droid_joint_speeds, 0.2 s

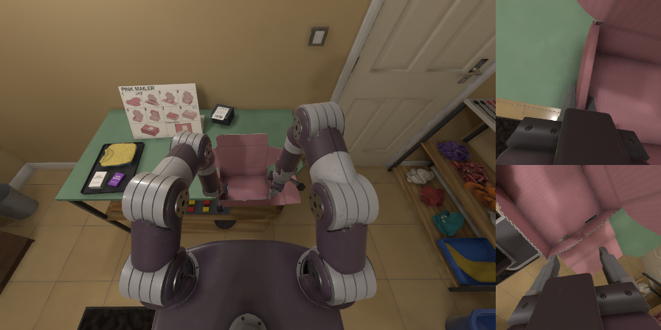R joints -9 40 22 109 3 -3 -63, 449 -128 843, 20 3 -98, 92 -35 17, 78. L joints -10 43 49 87 12 -26 0, 470 139 761, 43 1 -90, 4 -100 0, 13. Torso joints 738. Base. Head 0 54. Camera 36 -1 1605, 57 0 -82, 0 -100 0

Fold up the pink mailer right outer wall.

[0.14, -0.20, 0.24, 0.30, -0.01, -0.57, 0.53, 0.17, 0.02, -0.08, 0.10, 0.10, -0.19, -0.11, 0.05, 1.00, 0.000, 0.000, 0.000, 0.00, 0.00, 0.00]
